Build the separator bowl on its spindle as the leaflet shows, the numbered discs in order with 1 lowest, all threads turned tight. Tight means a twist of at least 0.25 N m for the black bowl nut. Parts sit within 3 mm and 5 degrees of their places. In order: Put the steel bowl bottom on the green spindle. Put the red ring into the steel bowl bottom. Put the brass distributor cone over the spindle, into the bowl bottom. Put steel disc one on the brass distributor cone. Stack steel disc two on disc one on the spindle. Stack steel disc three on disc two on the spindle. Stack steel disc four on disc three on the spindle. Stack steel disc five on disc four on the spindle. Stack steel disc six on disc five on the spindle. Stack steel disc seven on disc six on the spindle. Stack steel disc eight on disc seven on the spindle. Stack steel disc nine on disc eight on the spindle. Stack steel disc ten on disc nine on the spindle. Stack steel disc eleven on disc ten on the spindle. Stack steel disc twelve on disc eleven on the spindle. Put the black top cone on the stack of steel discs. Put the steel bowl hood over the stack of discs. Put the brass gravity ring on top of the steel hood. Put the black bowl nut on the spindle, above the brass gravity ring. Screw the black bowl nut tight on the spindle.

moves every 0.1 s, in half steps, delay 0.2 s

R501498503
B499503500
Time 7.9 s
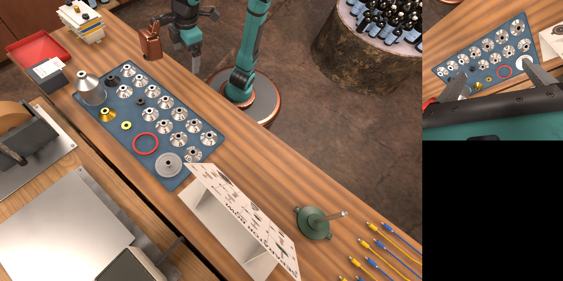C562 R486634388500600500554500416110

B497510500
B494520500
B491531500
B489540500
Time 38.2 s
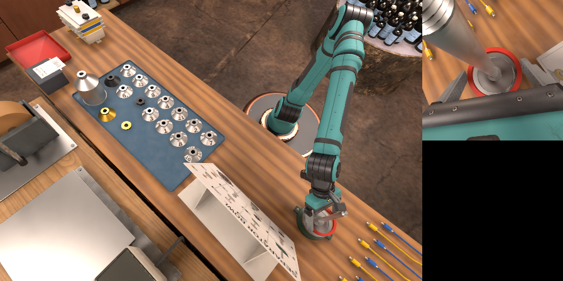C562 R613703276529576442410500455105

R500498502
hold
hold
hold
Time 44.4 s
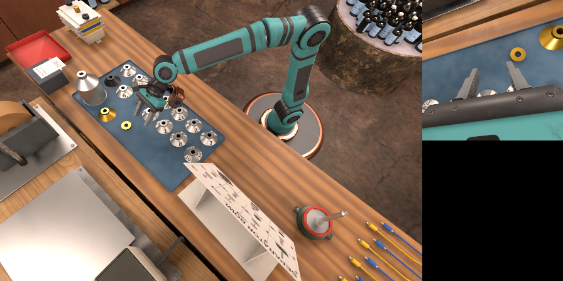C562 R438698369455577455430501571054

R366508553499530502500
R370512551499528502500
R379518548501526503500
R402524539501522503500
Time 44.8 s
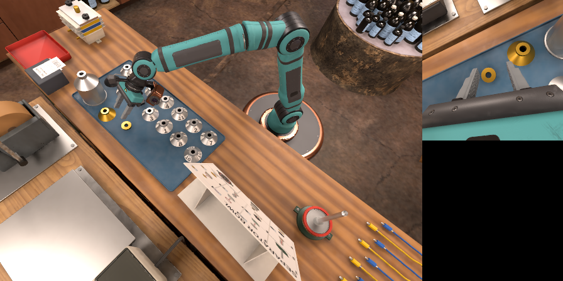C562 R415699378448577463443501582054

R436532524
R469528511500508502500
R489518504
hold
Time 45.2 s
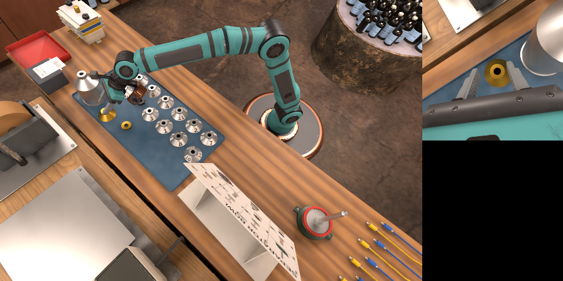C562 R397704385444577470454500589054

hold
hold
hold
hold
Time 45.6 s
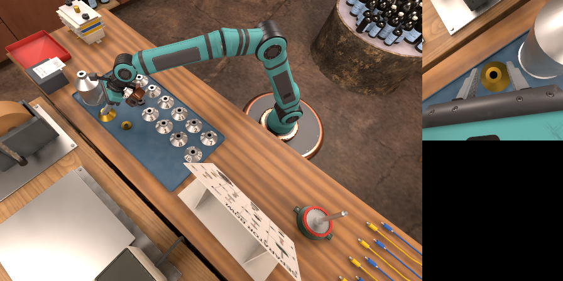C562 R395707386443576471455500589054

R504496499
R505496497
hold
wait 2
R504504499
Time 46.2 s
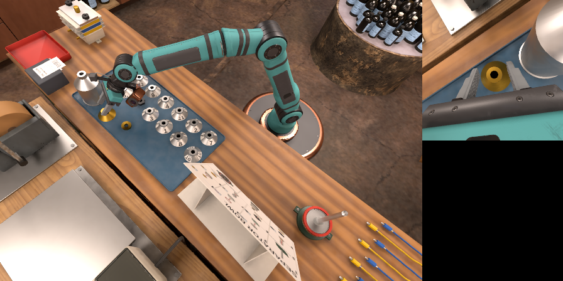C562 R395707385443576471455500589054

R504512499
R506518499
R504518499
R504512501
hold
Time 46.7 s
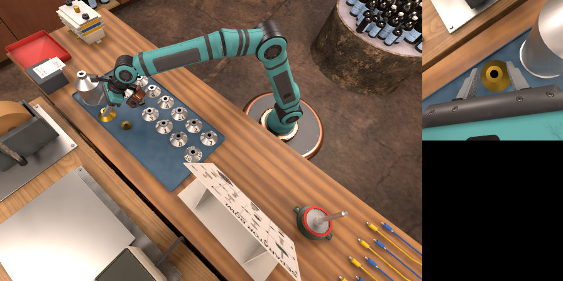C562 R395709385443576471455500589054

hold
R502496498500500500460
R502496498500500500460
R502496498500500500460
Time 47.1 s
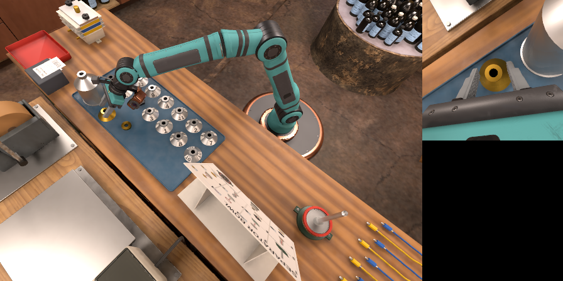C562 R396711385443576471455500589054

R504496501500500500467
R504492501
R504470499
R509444498
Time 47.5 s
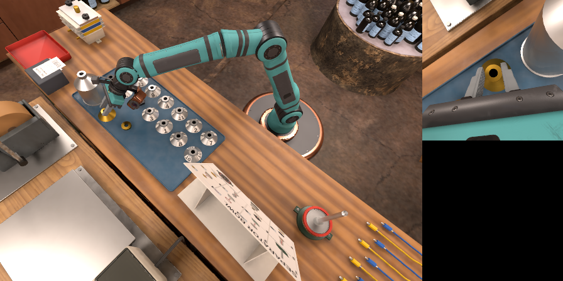C562 R396711385443577471455501589033

R532420492500494500500
R562410488500488500500
R596422479500480502500
R621442472500476502500
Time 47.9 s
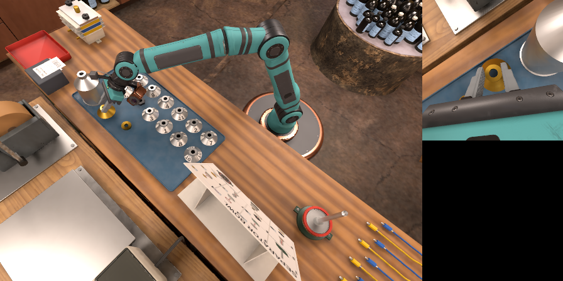C562 R398702385443577470454501589033

R636460468500472502500
R643468467500472500500
R644470468500472500500
R644470470498472499500
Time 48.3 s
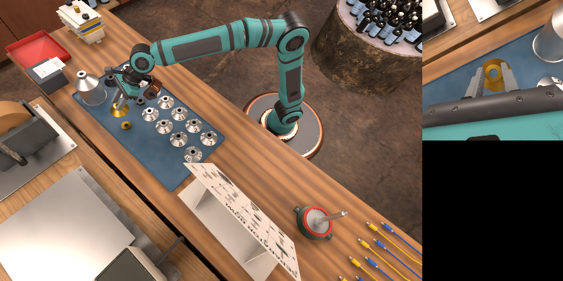C562 R418692380447576462442500581033

R643470470498470499500
R643470469498470499500
R644470468500470500500
R645470468499472502500
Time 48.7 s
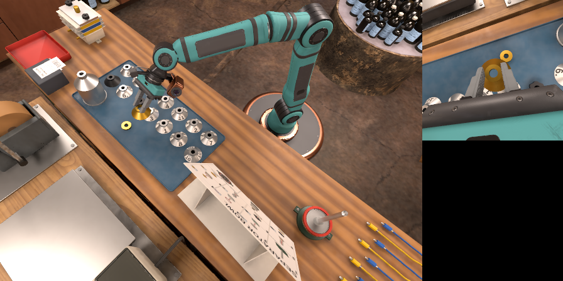C562 R442688375454575453429500571033

R645470469499472502500
R645470468497470500500
R644470470498470499500
R644470470498470499500
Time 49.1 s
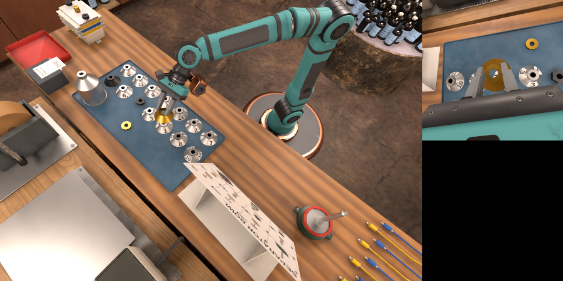C562 R466683370461575446419500558033

R645470468500470500500
R642470465500470500500
R639470457499470499500
R635470447499470498500
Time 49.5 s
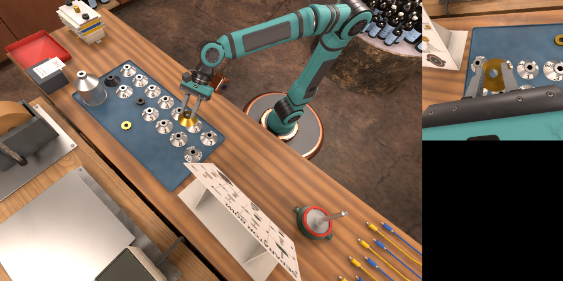C562 R491678364471574440410500543033

R630470434497470500500
R625470424498470501500
R618470414497470499500
R613468408497470499500
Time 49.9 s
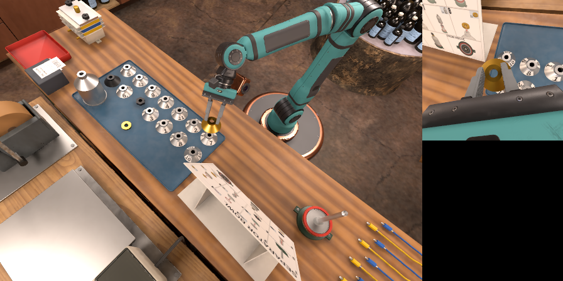C562 R513674355482574435404500527033

R610468404497470499500
R611468405497472499500
R612468404497472499500
R612470404497470499500
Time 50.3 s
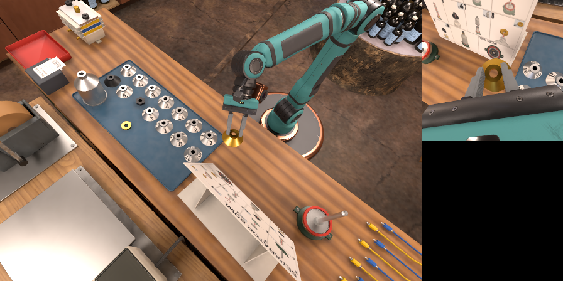C562 R532669339493573432401500510033

R610470404498470501500
R609470404498470501500
R610468406498470498500
R611468405498470498500
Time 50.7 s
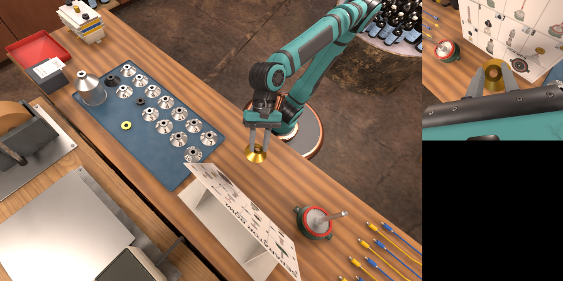C562 R551664323504573431400500494033

R612468404498470498500
R610470406498472498500
R610470405498472498500
R612470406498472498500
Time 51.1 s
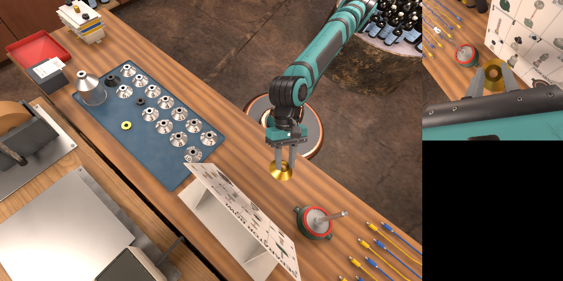C562 R570660307516572433403500477033

R613472408498472500500
R615474411498476500500
R619480418498482500500
R621488425498488498500
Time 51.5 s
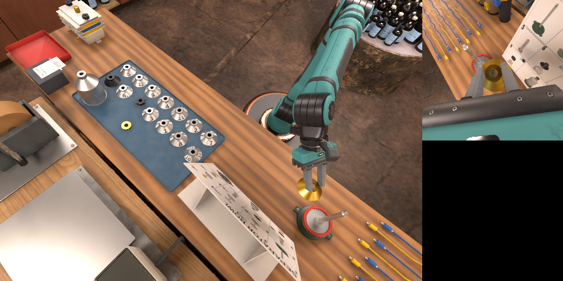C562 R589655291527572436408500462033

R608504438
R591520453
R557534471
R530538486498500500500
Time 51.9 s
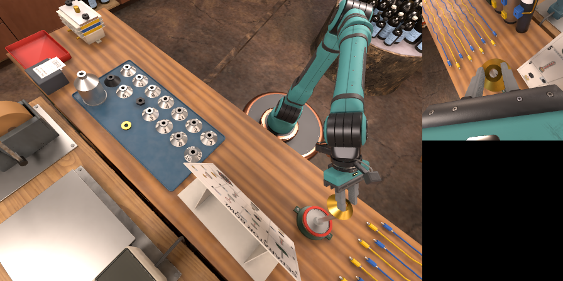C562 R608655279531572438410500455033

R511528496
hold
hold
hold
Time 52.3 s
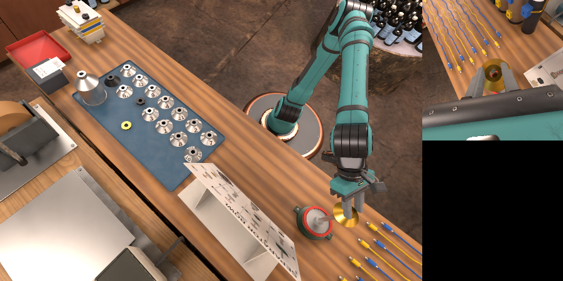C562 R614661276532571437411500455033

hold
hold
hold
R499496506
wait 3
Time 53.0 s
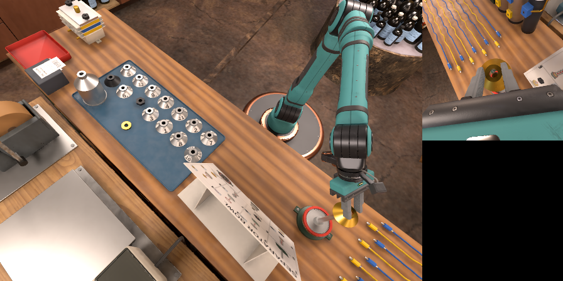C562 R613661276532571437411500455033

hold
R500508502
R500518502502500500500
R499524504
R499522506
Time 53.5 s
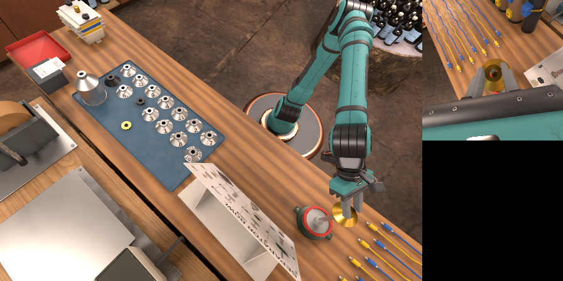C562 R613662276532571437411500455033

R499514506
hold
hold
hold
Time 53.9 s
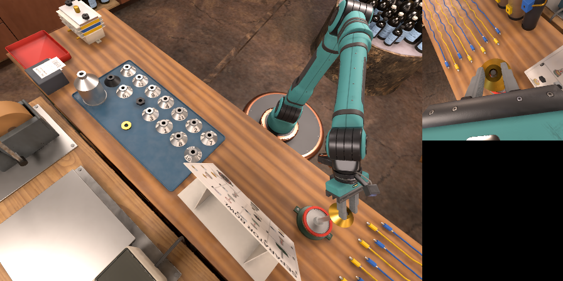C562 R613666276531571438411500455033

R499504506
R499510504
R499510504
hold
R499500506
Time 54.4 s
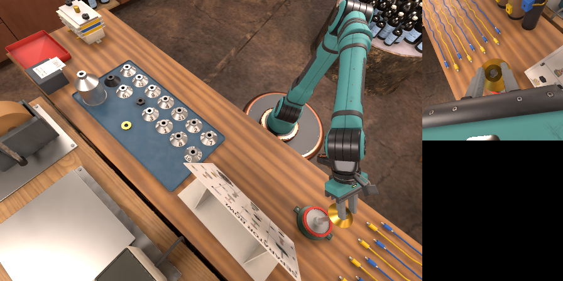C562 R613667276532571437411500455033

hold
hold
R501514504505500503500
R502532502511500506500
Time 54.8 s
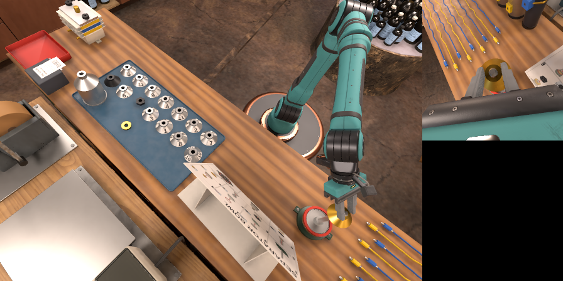C562 R613668276532571437411500455033

R502554502513500507500
R502570500509500506500
R502590500505500503500
R502608502
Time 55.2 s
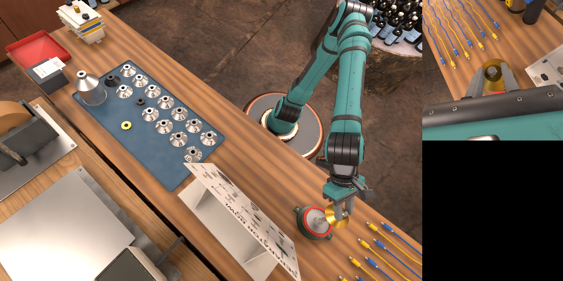C562 R613672276530575441411500455033

R502620502
R501618504
R501588504
R501554504
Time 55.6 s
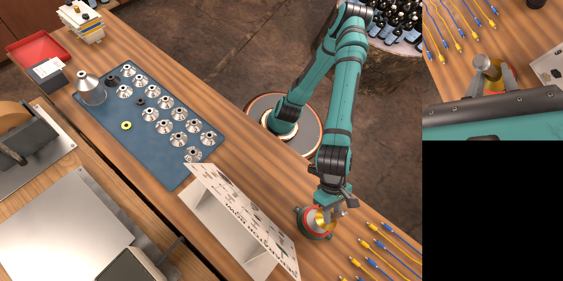C562 R613690276529577442411500455033

hold
hold
hold
hold
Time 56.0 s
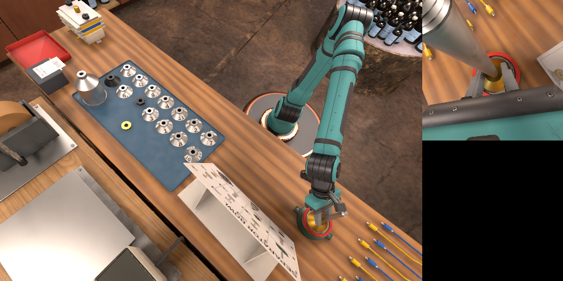C562 R613702276529577442411500455033

R500500502500500500522
hold
hold
hold
R495492513
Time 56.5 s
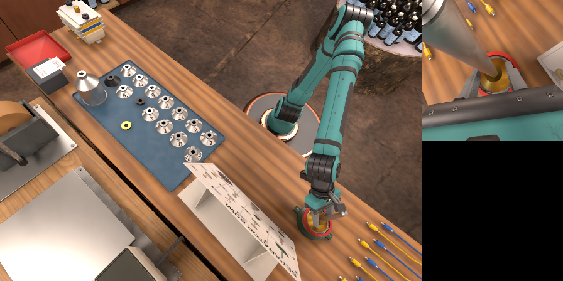C562 R613703276529577443410500455054

R485486536
R469478565
R454468593
R442458611
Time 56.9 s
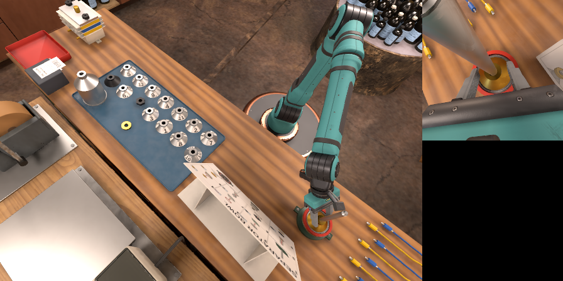C562 R612702278529577443411500455054

R439450617
R435450618
R427452614
R416460608
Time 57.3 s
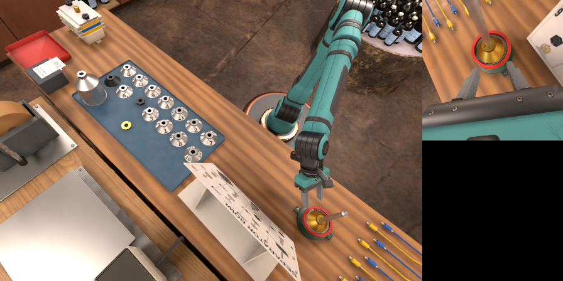C562 R603696294529576442411500455054

R405470600
R394482588
R383494577
R375504567
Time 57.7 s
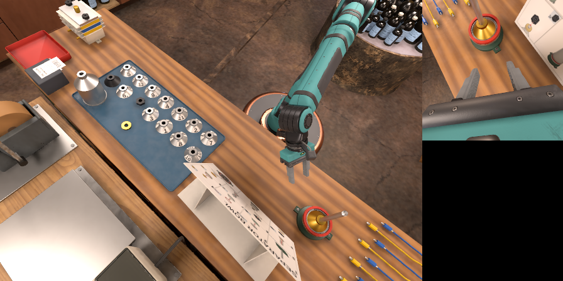C562 R590689313529576442411500455054

R372510563
R370512560
R370512560
R370514560
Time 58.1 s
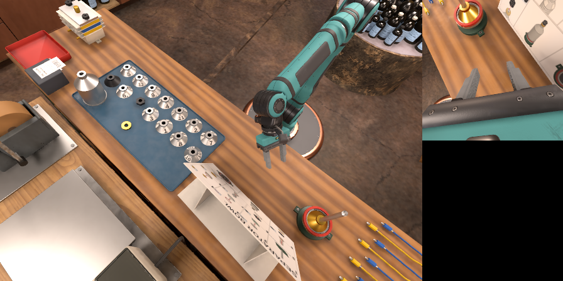C562 R569689325529576442411500455054

R370514560
R370514560
R370512560
R370512560
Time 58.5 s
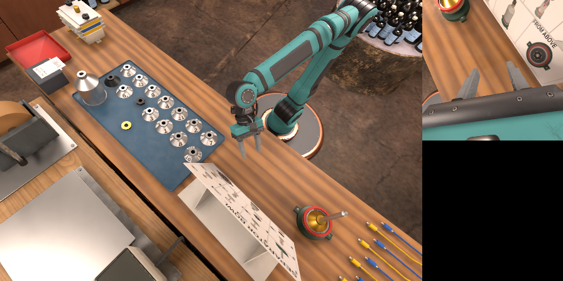C562 R548691335529576442411500455054

R370514558
R370514558
R371514558
R368512558
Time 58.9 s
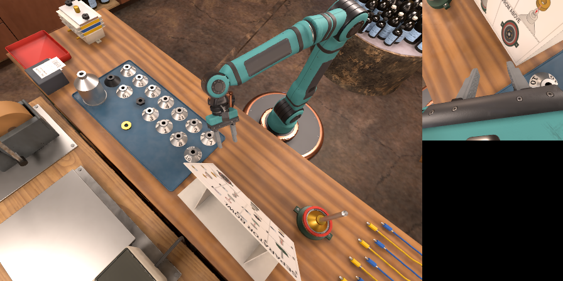C562 R526694345529576442411500455054

R371514558
R371514558
R372514559
R372512559
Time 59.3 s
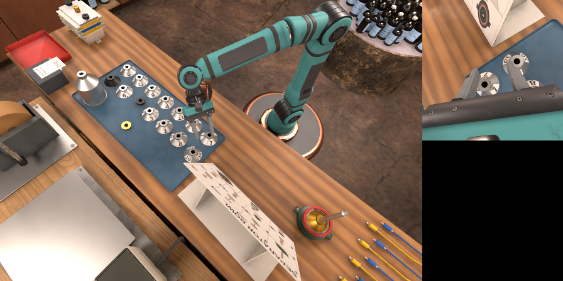C562 R503696355529576442411500455054

R372512559
R377516558
R384522553
R406530543
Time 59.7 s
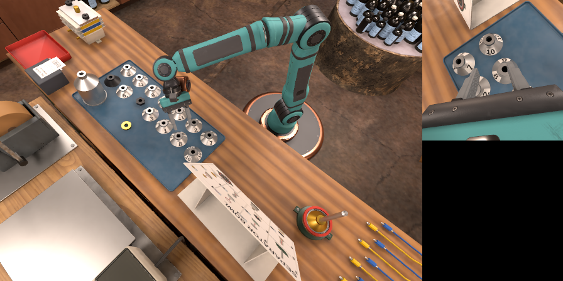C562 R481698365529577443411500455054

R437536528
R471532515
hold
R500506502
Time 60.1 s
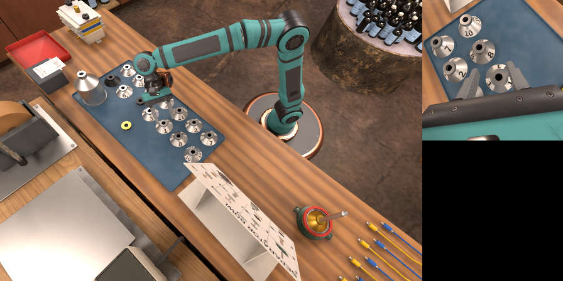C562 R463704373529576443411500455054

hold
hold
hold
hold
